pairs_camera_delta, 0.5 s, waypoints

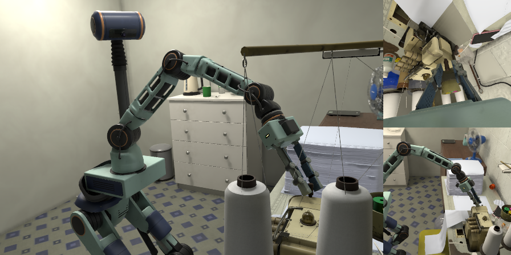R 298 144 762, 37 85 -37, 86 -17 48, 30. Camera 1301, -6 -97 -22

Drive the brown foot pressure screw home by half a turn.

position x=-1 y=+1 z=-1 rotation rx=-1.5 ry=-21.5 rz=-5.0
